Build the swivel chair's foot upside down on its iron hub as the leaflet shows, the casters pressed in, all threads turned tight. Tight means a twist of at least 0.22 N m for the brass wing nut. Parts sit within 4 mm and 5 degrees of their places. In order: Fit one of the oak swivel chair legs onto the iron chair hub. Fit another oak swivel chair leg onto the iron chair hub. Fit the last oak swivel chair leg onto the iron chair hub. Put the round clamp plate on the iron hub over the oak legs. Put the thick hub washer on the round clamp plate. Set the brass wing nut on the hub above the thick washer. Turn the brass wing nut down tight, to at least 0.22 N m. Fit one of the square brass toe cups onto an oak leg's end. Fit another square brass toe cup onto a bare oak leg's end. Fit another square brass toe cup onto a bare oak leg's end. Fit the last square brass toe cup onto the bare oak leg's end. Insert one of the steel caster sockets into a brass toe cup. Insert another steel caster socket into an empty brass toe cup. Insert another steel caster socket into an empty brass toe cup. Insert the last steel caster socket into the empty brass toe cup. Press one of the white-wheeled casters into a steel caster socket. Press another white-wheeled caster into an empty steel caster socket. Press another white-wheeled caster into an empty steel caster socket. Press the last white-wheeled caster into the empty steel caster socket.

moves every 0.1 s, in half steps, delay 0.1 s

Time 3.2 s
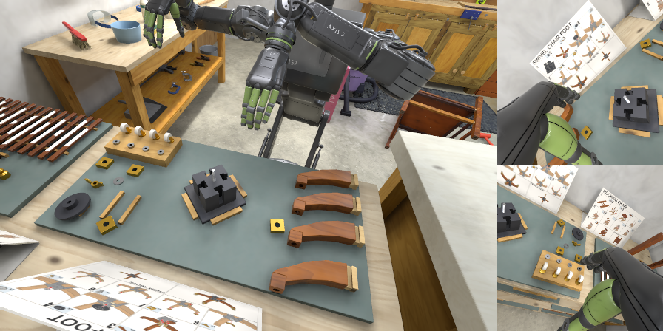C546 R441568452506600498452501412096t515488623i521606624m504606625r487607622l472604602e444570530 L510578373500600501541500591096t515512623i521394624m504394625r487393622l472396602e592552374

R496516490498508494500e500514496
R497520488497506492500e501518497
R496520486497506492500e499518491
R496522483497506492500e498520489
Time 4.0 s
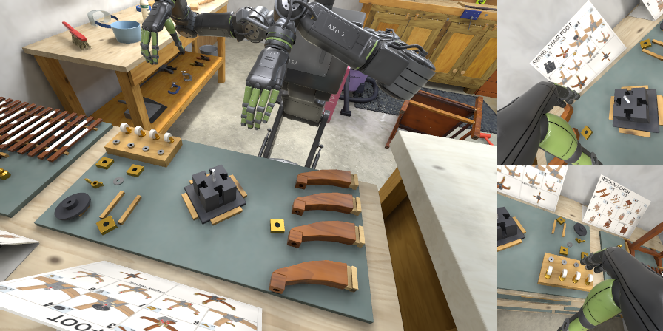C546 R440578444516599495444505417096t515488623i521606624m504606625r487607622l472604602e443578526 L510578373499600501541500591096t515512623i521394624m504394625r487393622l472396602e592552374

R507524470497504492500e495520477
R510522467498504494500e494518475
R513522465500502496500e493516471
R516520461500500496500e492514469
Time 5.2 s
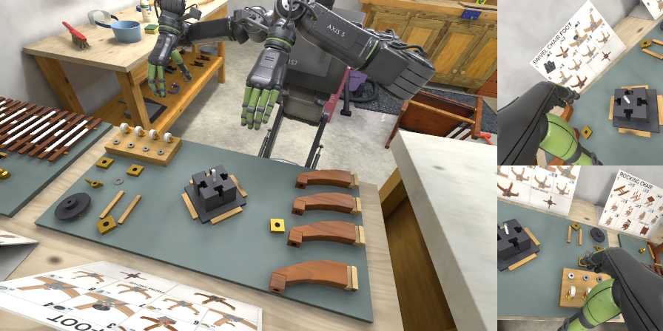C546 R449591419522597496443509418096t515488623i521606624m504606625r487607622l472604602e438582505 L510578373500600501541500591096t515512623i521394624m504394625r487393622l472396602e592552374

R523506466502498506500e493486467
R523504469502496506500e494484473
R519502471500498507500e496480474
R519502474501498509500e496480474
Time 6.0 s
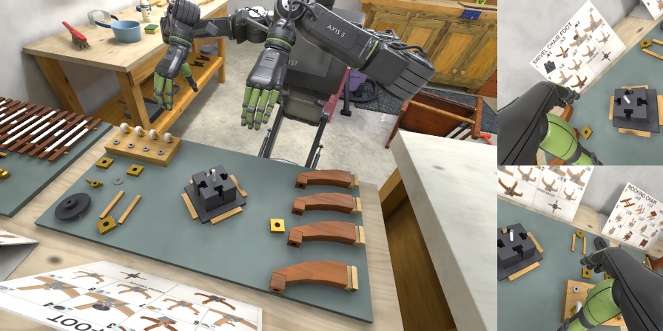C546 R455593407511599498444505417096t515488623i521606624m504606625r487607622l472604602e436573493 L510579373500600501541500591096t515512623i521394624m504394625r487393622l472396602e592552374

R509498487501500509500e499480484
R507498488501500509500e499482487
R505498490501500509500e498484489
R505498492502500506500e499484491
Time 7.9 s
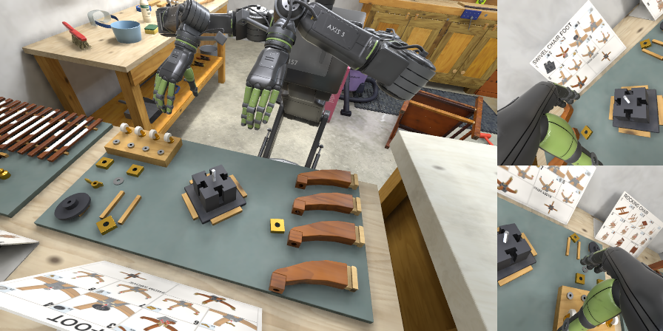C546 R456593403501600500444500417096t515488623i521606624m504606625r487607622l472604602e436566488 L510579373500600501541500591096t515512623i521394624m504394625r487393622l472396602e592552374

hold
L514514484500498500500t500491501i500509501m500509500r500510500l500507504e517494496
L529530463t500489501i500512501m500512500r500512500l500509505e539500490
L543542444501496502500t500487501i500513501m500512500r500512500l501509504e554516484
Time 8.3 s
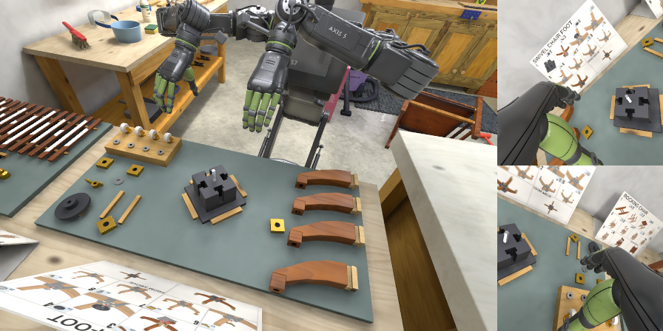C546 R456593403501600500444500417096t515488623i521606624m504606625r487607622l472604602e436566488 L512582369500600501540500592087t515504624i521403626m504401625r488402622l472401605e596552373

L549550436499494503500t500493501i500502500m500501500r500505500
L551558432498494501500t501473500i500513501m500507500r500505500l500503501
L551558432500494500500t500491500i500504500m500503500r500503500l500502501
L550558430500494500500t501471496i499516500m500510499e552548493
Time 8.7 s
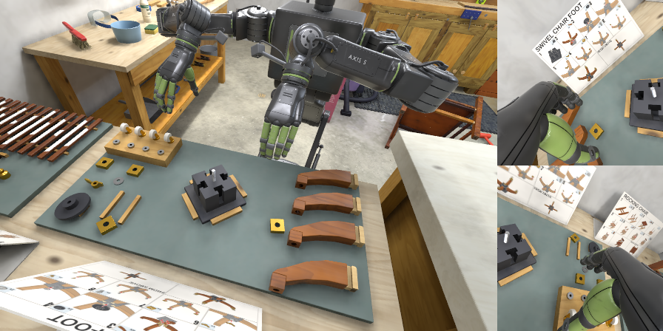C546 R456593403501600500444500417096t515488623i521606624m504606625r487607622l472604602e436566488 L522594355499600501536500593057t516484625i521415626m504409625r488409622l472407608e608559370

L552558429498494501500t499513499i500495499m500501500
L554558428499492503500i500494499
L554556428501492502500
L552556429500494500500
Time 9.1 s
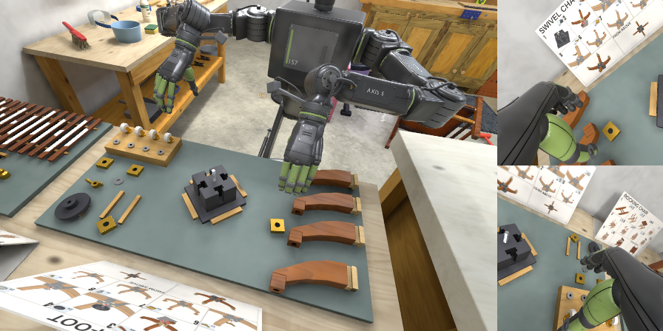C546 R456593403501600500444500417096t515488623i521606624m504606625r487607622l472604602e436566489 L533607339498600501531500595069t515494624i521411625m504411625r488409622l473408608e619568370

L550558430498494501500
L551558432498494501500
L553556431498494501500
L552556429498494501500e519518504
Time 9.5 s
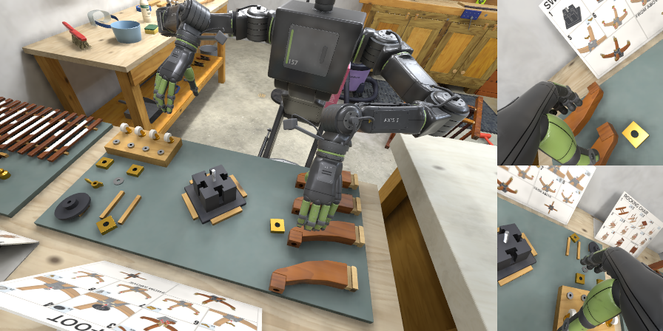C546 R456593403501600500444500417096t515488623i521606624m504606625r487607622l472604602e436566489 L544620323498600501527500596072t514497624i521410625m504410625r488409622l473408608e626575372

L552556429498492501500
L550556430499492503500
L548554434499494503500
L541544445498496501500
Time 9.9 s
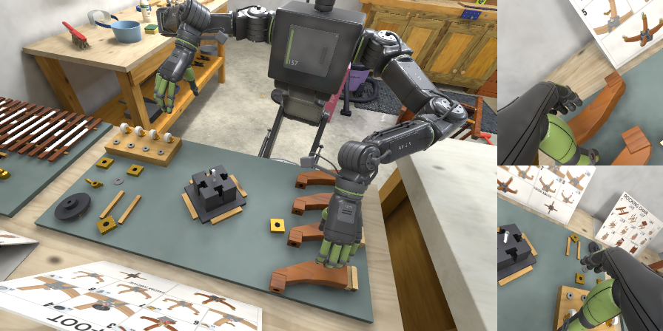C546 R456593403501600500444500417096t515488623i521606624m504606625r487607622l472604602e436566489 L554632308497600501522500598072t514497624i521410625m504410625r488409622l473408608e628579373

L531532459500496500500
L517516478
hold
L499496503497500499500
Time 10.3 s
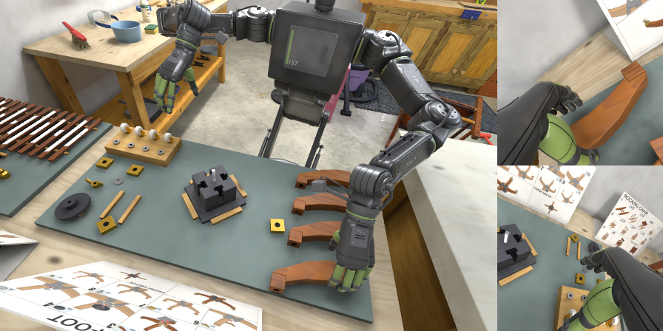C546 R456593403501600500444500417096t515488623i521606624m504606625r487607622l472604602e436566489 L558637302497600501520500598072t514497624i521410625m504410625r488409622l473408608e627581373

hold
hold
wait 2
L502496503
hold
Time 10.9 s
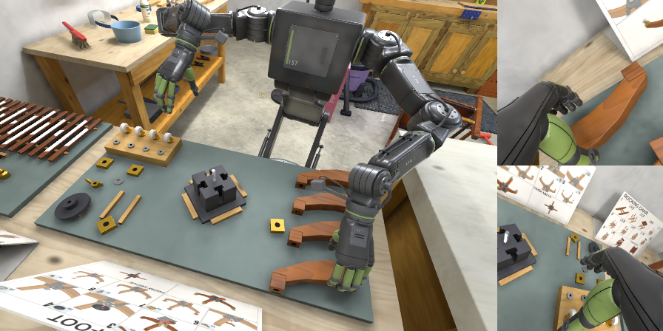C546 R456593403501600500444500417096t515488623i521606624m504606625r487607622l472604602e436566489 L558637302497600500520501598072t514497624i521410625m504410625r488409622l473408608e627581373

hold
hold
L502514499501500502500
L501530497499500503500t501494500i500506500m500505500r500505500l500507501
L499538498499500503500
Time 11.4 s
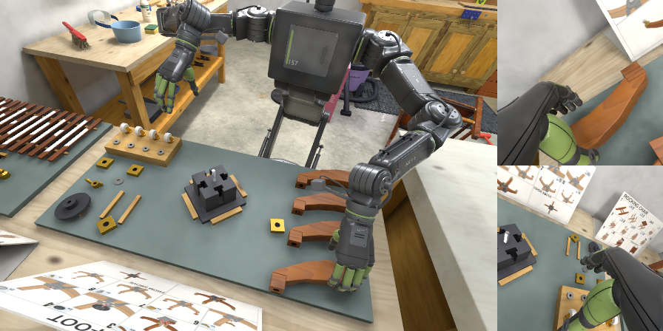C546 R456593403501600500444500417096t515488623i521606624m504606625r487607622l472604602e436566489 L558639302496600500520500598071t514496624i521410625m504410625r488409622l473408608e627583373

L500538500i500506500m500505500r500505500l500507501
L503534501t500495500i500506500m500505500r500505500l500505500
L503530501t500495500i500505500m500505500r500505500l500505500e491508501
L501516502t500495500i500505500m500505500r500505500l500504500
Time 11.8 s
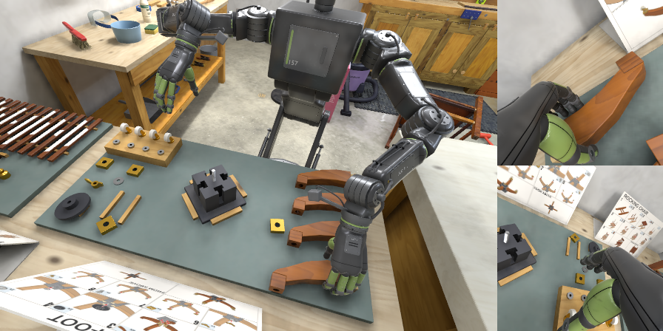C546 R456593403501600500444500417096t515488623i521606624m504606625r487607622l472604602e436566488 L558647302495600500520501598057t515489624i521418625m504417625r488416622l473418609e625586374

Lt500496500i500505500m500505500r500505500l500504500
Lt500496500i501500500m500505500r500505500l500504500
Lt500501500i500499500m500502500r500505500l500504500
Lt501477496i500511498m500505498r500505500l500502500
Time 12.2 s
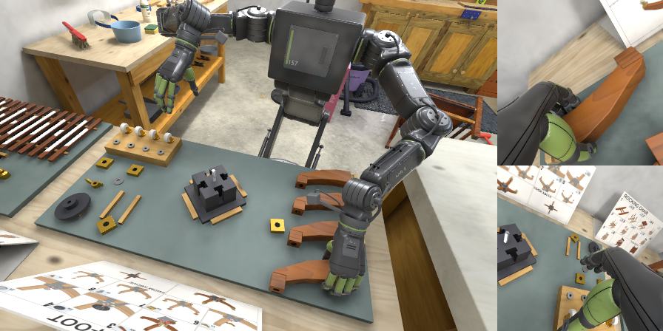C546 R456593403501600500444500417096t515488623i521606624m504606625r487607622l472604602e436566488 L558649302495600500520501598050t515487624i521421625m504422626r488422622l473423609e625586374

Lt504455485i499524495m500511497r500506499
Lt506441472i499532491m500516495r500508498l500503500
Lr501509498
Lt506442471i500534490m501519495
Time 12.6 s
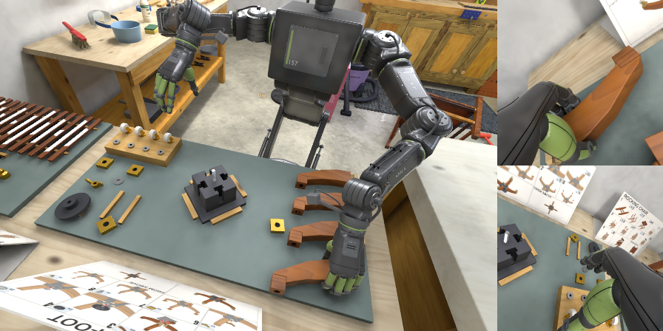C546 R456593403501600500444500417096t515488623i521606624m504606625r487607622l472604602e436566488 L558649302495600500520501598046t517483624i520422625m504423625r487423622l472424609e625586374

L500492500t505443471i500535489l501504500
L500468500
R504498500t500505501i500495501m500494500r500494500l500496502 L499440506498500501500
R519498488503500493500t500512501i500488501m500488500r500488500l500491505 L491418527490506499500
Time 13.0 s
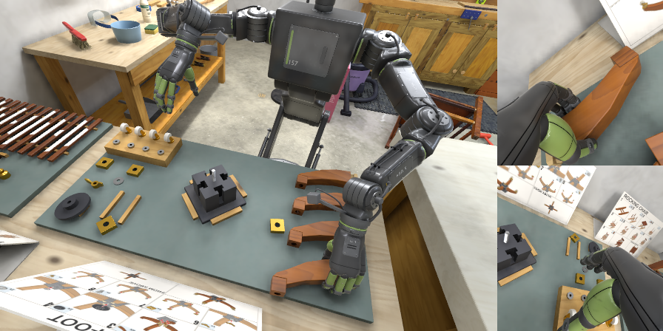C546 R456593403501600500444500417096t515488623i521605624m504606625r487606622l472604602e436566488 L558645302495600500520501598045t518483624i520422625m504423625r488424621l473425609e626583373

R536498475508500483500t500513501i500486501m500488500r500488500 L484412553483514496500
R551498461513498475500t500513500i500489500m500488500r500488500l501494503 L475420573476520496500
R562500451514498470500t500512500i500489500m500488500r500488500l501492503 L473434584472522494500t502443470l501503500e537480505
R567500445515498467500t500512500i500489500m500488500r500488500l501490502 L470440588471524492500e525478503
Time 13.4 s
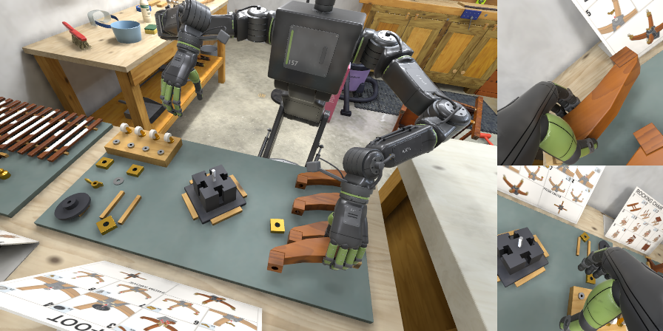C546 R465593396514599507446514417071t515504624i521589626m504591625r488591622l472595607e438566475 L554628313497599486531514594045t518483624i520422625m504424625r488424621l473425609e635578374

R569502444516498466500t500506500i500496500m500495500r500495500l500490502 L470440588471526492500
R567502445516498466500t500504500i500496500m500495500r500495500 L469440589471526495500
R568502447515498467500t500504500i500497500m500498500l500496500 L470442590471524495500
R568502447515498467500t501524496i500486498m500493499e535506433 L471440589470524493500
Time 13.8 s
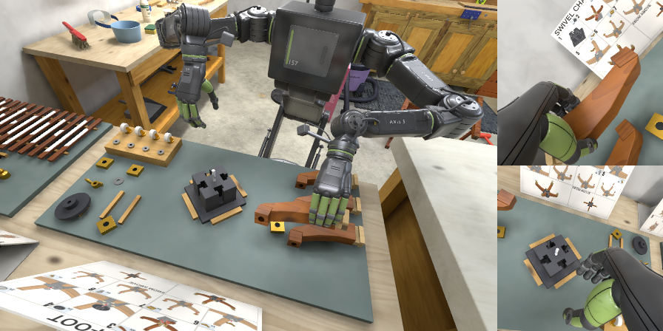C546 R480593384539590519453537420054t515513624i521581626m504582625r488581622l472584610e444568458 L547616331498594465548532582045t518483624i520422625m504423625r488424621l473425609e638576374

R568502447515498467500t500509499i500495499m500497499 L470440588471526492500
R567502445515498467500t500495500i500502500m500499500 L469442586471526492500t501443471
R567504445515500467500i500507501m500502501 L471446585472524494500e477480491
R567504445515500467500 L475452573476520496500
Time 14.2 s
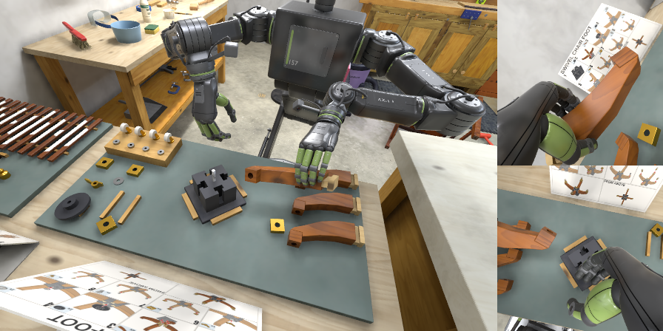C546 R496594372559575530467556424042t515520624i521577625m504578625r488580622l473581609e454570444 L541603349494584445564545562045t517483624i520423625m504424625r488424621l473425609e635572373

R567504448515498467500m500501500 L482464554483514496500
R569506449515498467500 L490480530491508496500
R568506450515498467500 L496488512
R559504458512500471500 Lt505441470i501532489m501517494l499503500
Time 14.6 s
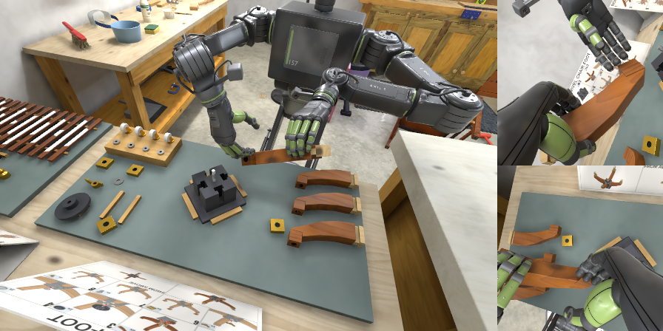C546 R511595361575554538483571432050t515514624i521579625m504579625r487578621l473581609e468572431 L538597357492577437571549551045t513485624i520425625m504424625r488424621l474423609e631570372

R544504469508500479500r500502500
R524500485502500489500 Lt508440471i500530491m500516495r500508499l498504500
hold
L499498503501500502500
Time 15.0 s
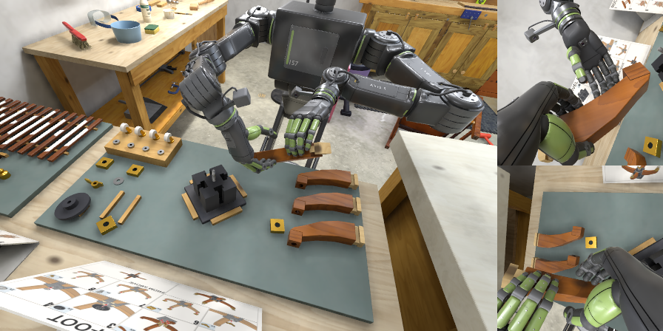C546 R519595355581542541494576436050t515514624i521579625m504579625r487580621l473582609e476573426 L538597357491577437570549551046t512485624i521425625m505424625r488423622l474422609e631570372

hold
R499498503 Lt509440470i499531490l498505500
hold
hold
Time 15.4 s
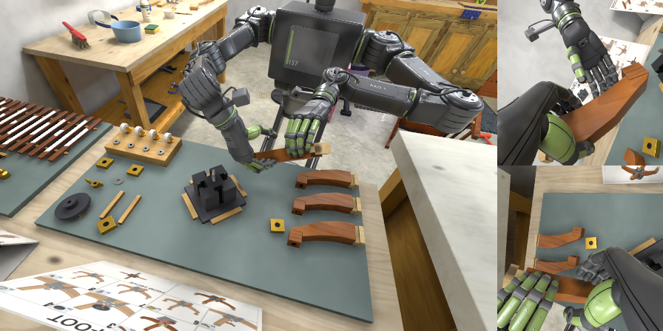C546 R519595355581542541493576435050t515514624i521579625m504579625r487580621l473582609e475573426 L538597357491578438570549551046t513485624i520425625m504424625r488424622l473423609e632571372

R498498504
Lm501517495r500508498l498505500
R499498506
hold
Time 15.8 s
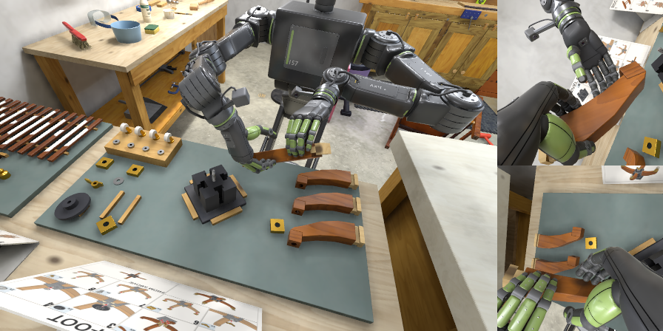C546 R518595355581542541493576435050t515514624i521579625m504579625r487580621l473582609e475573426 L538597357491578438570549551046t514485624i519425625m504425625r488424621l472424609e632571372

hold
hold
R503500501497498495500
R506504498492494488500
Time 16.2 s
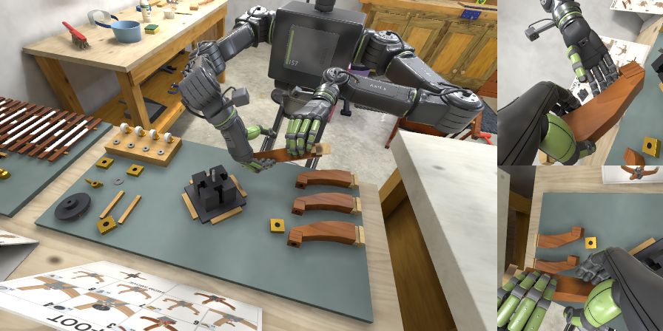C546 R519595355581542541494575435050t515514624i521579625m504579625r487580621l473582609e475573426 L538597357491578438570549551045t514485624i519425625m504425625r487425621l472425609e632571372

R511508495490490480500
R513508494488490477500
R521510499486490478500
R527512504489492483500
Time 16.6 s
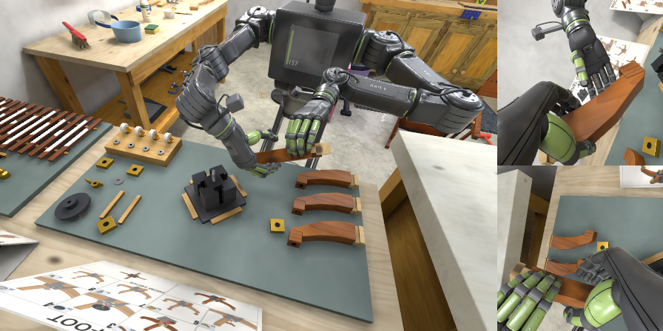C546 R522597353584533544511569428050t515514624i521579625m504579625r487580621l473582609e478578426 L538597357491578438570549551045t514485624i519425625m504425625r487425621l472425609e632571372

R533510515494496490500
R535510521t500505500i500495500m500495500r500495500l500495500e487524513 Lt508440470r500507499l498505500
R534510523
R530508521t500505500i500495500m500495500r500495500l500496500
